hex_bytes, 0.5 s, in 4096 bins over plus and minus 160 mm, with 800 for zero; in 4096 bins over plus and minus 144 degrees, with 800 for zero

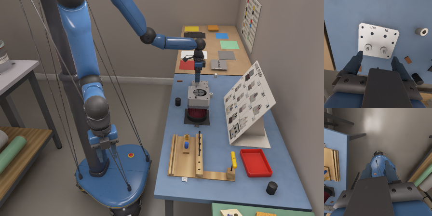R -219 648 599, 0 100 0, -94 0 -35, 40. L 216 753 1382, 0 100 0, -11 0 -99, 86. Base. Camera 1650, -2 59 81, 100 3 0

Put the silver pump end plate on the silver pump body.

80080080080080080093F8377AB9E88007FF80716B800800800
